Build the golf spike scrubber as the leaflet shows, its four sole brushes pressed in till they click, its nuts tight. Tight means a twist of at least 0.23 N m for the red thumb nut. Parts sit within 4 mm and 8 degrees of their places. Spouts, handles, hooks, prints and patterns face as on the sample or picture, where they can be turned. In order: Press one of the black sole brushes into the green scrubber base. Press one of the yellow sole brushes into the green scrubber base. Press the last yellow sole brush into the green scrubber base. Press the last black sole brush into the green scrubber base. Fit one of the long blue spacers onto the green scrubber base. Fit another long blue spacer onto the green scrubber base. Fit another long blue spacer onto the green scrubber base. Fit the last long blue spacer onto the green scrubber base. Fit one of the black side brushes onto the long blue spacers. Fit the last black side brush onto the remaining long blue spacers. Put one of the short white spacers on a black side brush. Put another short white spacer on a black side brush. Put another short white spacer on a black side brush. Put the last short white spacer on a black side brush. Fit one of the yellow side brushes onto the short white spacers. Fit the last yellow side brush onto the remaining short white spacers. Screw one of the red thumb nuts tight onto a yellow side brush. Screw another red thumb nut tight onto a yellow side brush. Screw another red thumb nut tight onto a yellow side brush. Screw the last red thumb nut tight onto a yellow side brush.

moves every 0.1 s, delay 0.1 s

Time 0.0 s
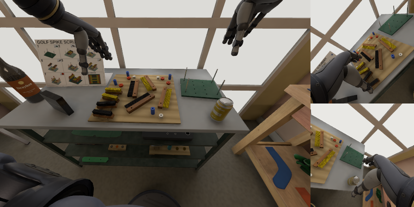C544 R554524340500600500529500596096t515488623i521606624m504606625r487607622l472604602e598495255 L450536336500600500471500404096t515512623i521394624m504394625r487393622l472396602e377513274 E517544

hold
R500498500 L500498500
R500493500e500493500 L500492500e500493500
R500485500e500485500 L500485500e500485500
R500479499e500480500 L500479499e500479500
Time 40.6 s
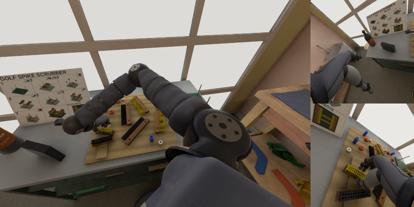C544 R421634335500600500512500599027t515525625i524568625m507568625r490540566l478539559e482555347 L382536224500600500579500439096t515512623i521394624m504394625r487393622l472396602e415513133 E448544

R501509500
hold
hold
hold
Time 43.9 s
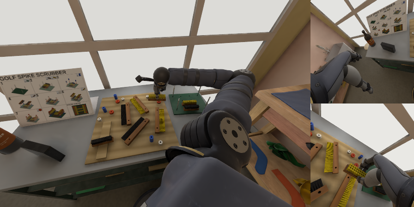C544 R503606379500600500500500600017t515531624i524563625m506563626r490543556l478542551e583560340 L382536224500600500579500439096t515512623i521394624m504394625r487393622l472396602e415513133 E448544

R549493525500498500500e525520466
R548499526500498499500e520518470
R546510525500498499500e516515473
R544520524501498500500e513512475
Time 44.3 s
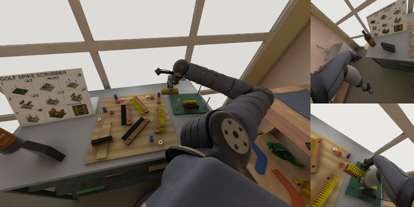C544 R524603390500600499497501600017t515531624i524563625m506563626r490543556l478542551e594569326 L382536224500600500579500439096t515512623i521394624m504394625r487393622l472396602e415513133 E448544

R543526523501498500500e511508478
R543527522e508507482
R543528522500498500500e505507487
R542529522e503505491
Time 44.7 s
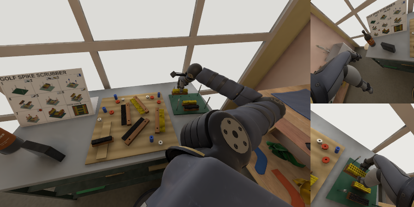C544 R543614400500600500494500600017t515531624i524563625m506563626r490543556l478542551e599573316 L382536224500600500579500439096t515512623i521394624m504394625r487393622l472396602e415513133 E448544

R539532521501499500500e501505495
R533534518501499500500e499504500
R521533511e499504500
R509527505e498504501
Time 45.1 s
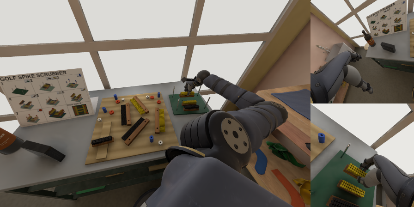C544 R560628409499600499492500600017t515531624i524563625m506563626r490543556l478542551e600575314 L382536224500600500579500439096t515512623i521394624m504394625r487393622l472396602e415513133 E448544

R502514501
R500504500
R499500499
hold
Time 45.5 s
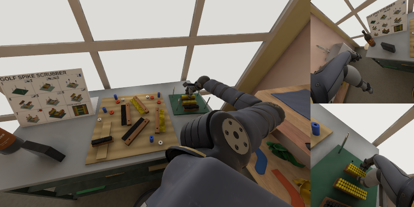C544 R563636411500600500492500600017t515531624i524563625m506563626r490543556l478542551e599576314 L382536224500600500579500439096t515512623i521394624m504394625r487393622l472396602e415513133 E448544

hold
hold
R499499501500499499500
R499500503
R499502502500500500500
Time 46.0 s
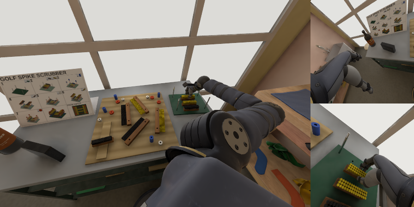C544 R562635411500600500491500600017t515531624i524563625m506563626r490543556l478542551e599576314 L382536224500600500579500439096t515512623i521394624m504394625r487393622l472396602e415513133 E448544

R499505501
R500506500
R500506500
R500506500
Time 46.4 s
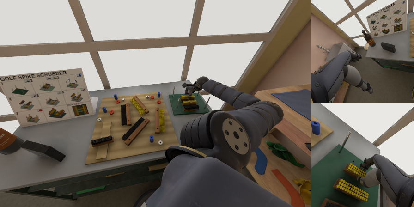C544 R562637411500600500491500600017t515531624i524563625m506563626r490543556l478542551e599576315 L382536224500600500579500439096t515512623i521394624m504394625r487393622l472396602e415513133 E448544

R500506500
hold
R500501500
hold
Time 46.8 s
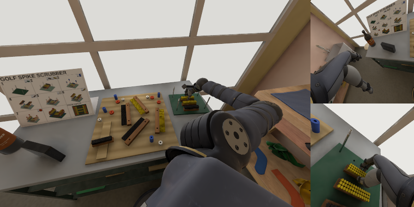C544 R562639411500600500491500600017t515531624i524563625m506563625r490543556l478542551e598576316 L382536224500600500579500439096t515512623i521394624m504394625r487393622l472396602e415513133 E448544

hold
R500505500t501521493i499490497m500491496
R500508500
R500511500t502522492i498490497m500491496
R500514500
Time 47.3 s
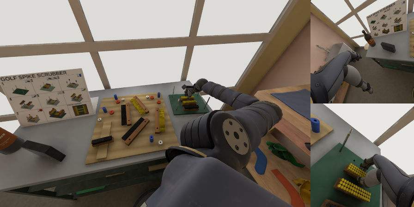C544 R562640412500600501491499600017t514531624i524562625m506563625r490543556l478542551e598577317 L382537224500600500579500439096t515512623i521394624m504394625r487393622l472396602e415513134 E448544

R501518500
R501521500t503521493m500490497e498507500
R501524500
R502527500
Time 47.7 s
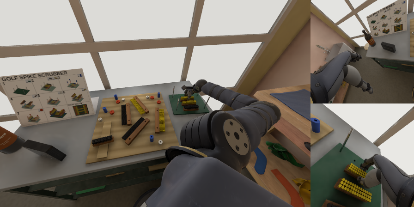C544 R562641413500600502491498600017t513531624i523562625m506562624r490543556l478542551e598577318 L382537224500600501579500439096t515512623i521394624m504394625r487393622l472396602e415513135 E448544

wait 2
R502525500
hold
R502523499t504521494i500492498m500493499
R502517499t504519495i500494498m500494499
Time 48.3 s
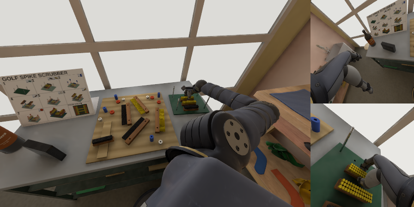C544 R562641414500600503491497600017t513529624i523561624m506561623r490543556l478542551e598578319 L382537224500600501579500439096t515512623i521394624m504394625r487393622l472396602e415513136 E448544

R502510499t503517496i500494499m500495500
R502503500t503516496i499495499
R501497500t503515496m500495499
R500497499t502515496
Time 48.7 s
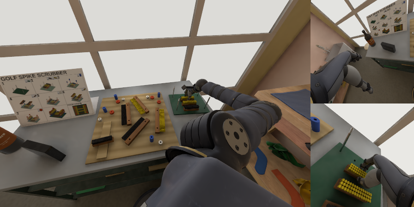C544 R562640412500600501491499600017t514529624i524562625m506562624r490543556l478542551e598577316 L382536224500600500579500439096t515512623i521394624m504394625r487393622l472396602e415513134 E448544

R501498499t501514496
Ri499495498m500495498
hold
Rt501510498i500496499m500496499
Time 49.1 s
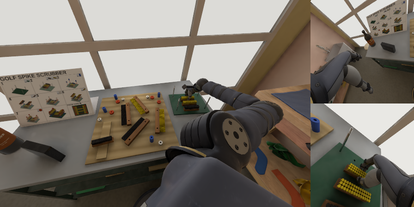C544 R562640411500600500491500600018t514529624i523562625m506562625r490543556l478542551e599576315 L382536224500600500579500439096t515512623i521394624m504394625r487393622l472396602e415513133 E448544

Rt500503500i500498500m500498500
R500499500t500499500i500501500m500501500
R499499500t500498500i500502500m500502500
R499496500t500497500i500503500m500503500
R499486499e502500496
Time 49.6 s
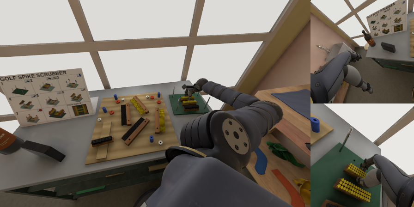C544 R562640411500600500491500600022t515527625i524564625m507564625r490543556l478542551e598576316 L382536224500600500579500439096t515512623i521394624m504394625r487393622l472396602e415513133 E448544

R497475497i500502500m500502500r500499501l500499501e503499495
R487467491500499500500i500502500r500499502e503497496
R475462484m500501500r500498506l500499504e503496496
R467463478500499500500m500501500r500499504l500499503e502496498
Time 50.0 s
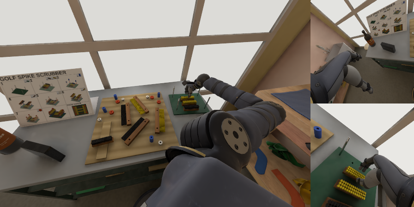C544 R559630410500600500491500600026t515526625i524567625m507567625r490542557l478541551e599575314 L382536224500600500579500439096t515512623i521394624m504394625r487393622l472396602e415513133 E448544

R463467475499498500500r500499507l501499506e501496500
R460470474499498500500l501499504e499495505
R459473474500498500500r500499503l501499504e497496508
R457483472500498500500r500500502l500500502e495497511
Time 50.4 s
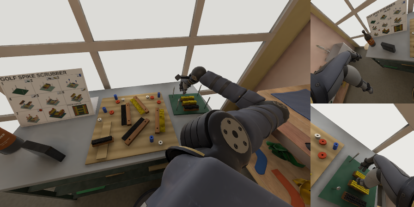C544 R544615399500600500489500599027t515525625i524568626m507568625r490541564l479539557e600574314 L382536224500600500579500439096t515512623i521394624m504394625r487393622l472396602e415513133 E448544

R454492470499498500500e494494515
R453500469499498500500e493492518
R453505470499498501500e489491522
R453508470499498501500e484489527
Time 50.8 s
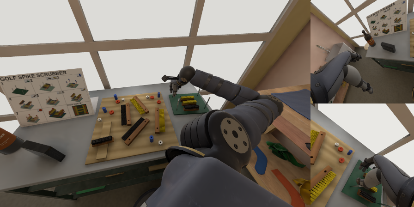C544 R525610386501600500486500599027t515525625i524568626m507568625r490541566l478539559e597571320 L382536224500600500579500439096t515512623i521394624m504394625r487393622l472396602e415513133 E448544

R453508469500498500500e480484532
R453507469500498500500e475481536
R454507469500498500500e466475540
R454507470499498500500e458470542
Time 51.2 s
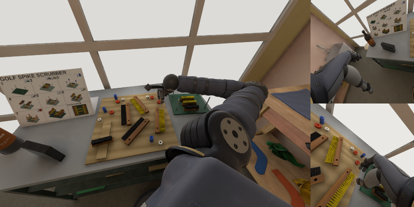C544 R504614373500600500483500599027t515525625i524568626m507568625r490541566l478539559e588565334 L382536224500600500579500439096t515512623i521394624m504394625r487393622l472396602e415513133 E448544

R453509469499498500500e449472541
R453508469499498501500
R453508469500498501500
R453507469500498500500
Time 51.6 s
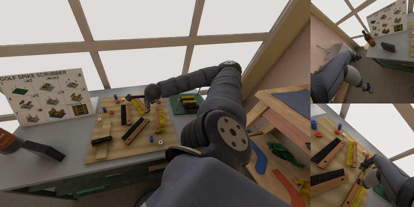C544 R484617359500600500480500598027t515525625i524568626m507568625r490541566l478539559e567552351 L382536224500600500579500439096t515512623i521394624m504394625r487393622l472396602e415513133 E448544

R452507469500498500500e426484521
R452507469499498500500e425489512
R453507469500498500500e427493505
R454507469500498500500e432499499
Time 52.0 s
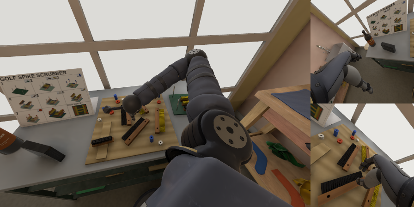C544 R463620346500600500477500597027t515525625i524568626m507568625r490541566l478539559e534546361 L382536224500600500579500439096t515512623i521394624m504394625r487393622l472396602e415513133 E448544

R454507469500498501500e434502492
R453507469500498501500e440504489
R453507469499498500500e444506485
R454508469499498500500e446508480
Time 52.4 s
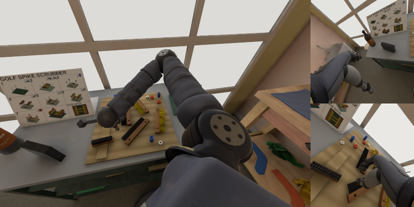C544 R443623332500600501474499597027t515525625i524568626m507568625r490541566l478539559e505546358 L382536224500600500579500439096t515512623i521394624m504394625r487393622l472396602e415513133 E448544

R457508471500498501500e453508479
R470512480
R484514489500499500500
R494510496
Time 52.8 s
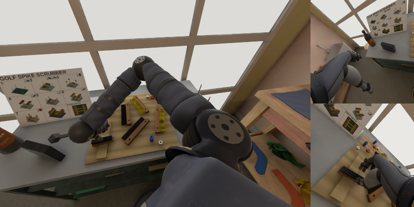C544 R426627320500600500472500596027t515525625i524568626m507568625r490541566l478539559e486550349 L382536224500600500579500439096t515512623i521394624m504394625r487393622l472396602e415513134 E448544

R500504500
hold
hold
R500507501
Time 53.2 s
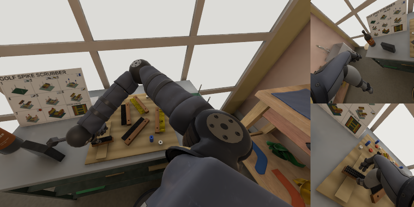C544 R424630319500600500472500596027t515525625i524568626m507568625r490541566l478539559e483552348 L382536224500600500579500439096t515512623i521394624m504394625r487393622l472396602e415513133 E448544

R500514502
R500516501
R500515500
R500509500
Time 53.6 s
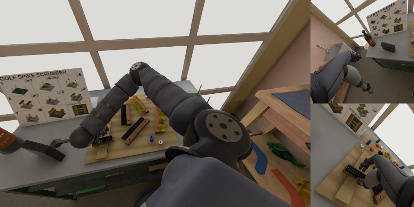C544 R424635320500600500472500596027t515525625i524568626m507568625r490541566l478539559e483555348 L382536224500600500579500439096t515512623i521394624m504394625r487393622l472396602e415513133 E448544

hold
hold
Rt500506499i500495500m499496500
Rt500507500m499495500
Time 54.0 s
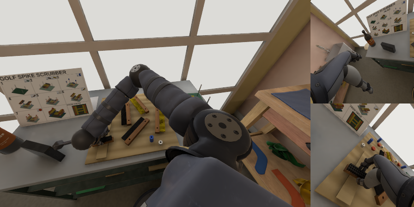C544 R424637320500600500472500596027t515525625i524568626m507567625r490541566l478539559e483556348 L382536224500600500579500439096t515512623i521394624m504394625r487393622l472396602e415513133 E448544

Rt500506500i500494500m500495500
Rt501500500i500499500m501500500
Rt501507498i499496499m500498499r500500499
Rt501514496i499494498m499495498r500500497l500500497
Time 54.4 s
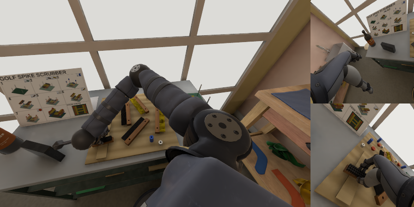C544 R424637320500600500472500596020t515529625i524564626m507564625r490541566l478539559e483556348 L382536224500600500579500439096t515512623i521394624m504394625r487393622l472396602e415513133 E448544

R501499500t502518494i499491497m499492497l501500497
R502489501r500500497e502490502
R505478504t502517495i498490497m500491497r500500497l501501498
R518475514r500500497l501500498
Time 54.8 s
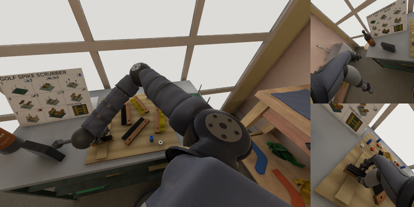C544 R424634320500600500472500596017t515531624i524563626m506564625r490541563l479539556e483555348 L382536224500600500579500439096t515512623i521394624m504394625r487393622l472396602e415513133 E448544

R532478523500501500500r500500497l500500498
R540483530500502500500r500500497l500500498e546485520
R542488532500502500500e552487519
R543491532500502500500r500501497l500501498e556491516
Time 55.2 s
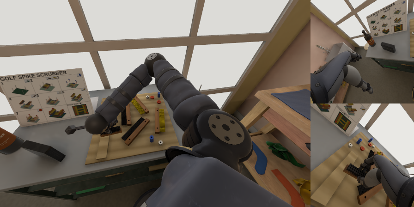C544 R438626331500600500473500596017t515531624i523563625m506563625r490540559l479540554e497548355 L382536224500600500579500439096t515512623i521394624m504394625r487393622l472396602e415513133 E448544

R542491531500502500500e557494511
R542491531500502500500e561497507
R543491532500502499500r499501499l500501499e565499503
R543491532500502499500e564502497
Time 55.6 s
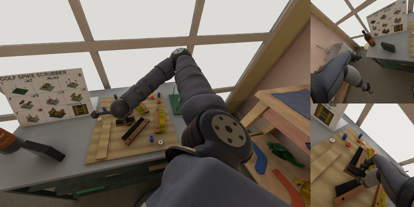C544 R457622345499600500476500597017t515531624i523563625m506563625r490541557l479541552e523545361 L382536224500600500579500439096t515512623i521394624m504394625r487393622l472396602e415513133 E448544

R543491532500502500500e566505491
R542491532e567513485
R542491531500502500500e566519480
R543491532
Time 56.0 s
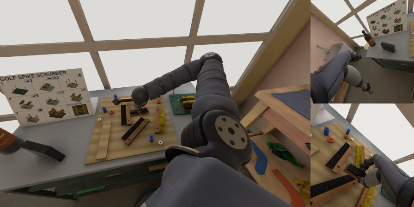C544 R475618358500600500478500598017t515531624i523563625m506563625r490542556l478542551e553548357 L382536224500600500579500439096t515512623i521394624m504394625r487393622l472396602e415513133 E448544

R543491532501502499500
R543491532501502500500
R543491532500502500500
R543491532500502500500e534519468
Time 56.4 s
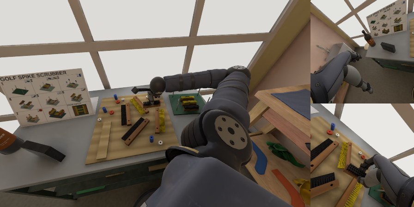C544 R494614373500600500481500598017t515531624i523563625m506563625r490542556l478542551e577556345 L382536224500600500579500439096t515512623i521394624m504394625r487393622l472396602e415513133 E448544

R542491532500502500500e527518471
R542491532500502500500e523515473
R543491532501502499500e519511476
R543491531501502499500e514509480
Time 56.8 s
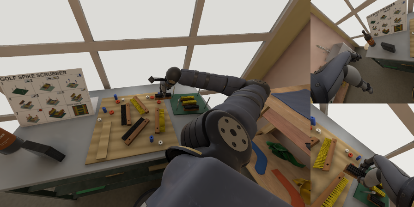C544 R513610387499600499484500599017t515531624i523563625m506563625r490542556l478542551e590564332 L382536224500600500579500439096t515512623i521394624m504394625r487393622l472396602e415513133 E448544

R542491532e511507484
R542490532500502500500e508504488
R543491532500502500500e505505491
R542492532501502500500
